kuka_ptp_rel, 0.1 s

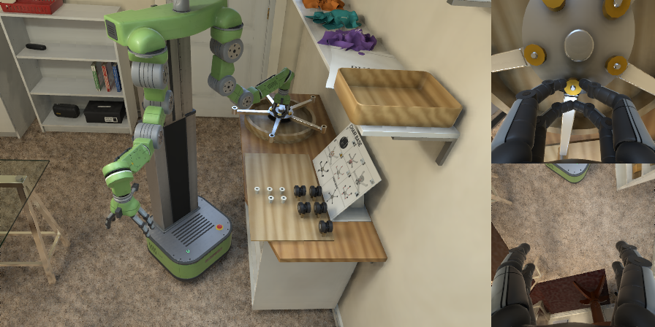R joints 52 -21 79 53 124 142 41, 324 -510 976, 0 0 -100, 86 52 0, 126, tips 18 -74 147, 18 74 147, -18 74 147, -18 -74 147. L joints 82 -7 41 69 133 130 -95, 139 605 873, 0 0 -100, 83 55 0, 16, tips 20 15 145, 18 -17 146, -18 -4 141, -18 5 142. Torso joints 787. Base. Camera 1109 -856 1978, -48 59 -65, 73 68 7

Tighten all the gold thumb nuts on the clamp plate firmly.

L: PTP_REL {A1 0.18, A2 -0.38, A3 0.54, A4 -0.22, A5 0.24, A6 -0.20, A7 -3.60}
L: GRIP(0.7)
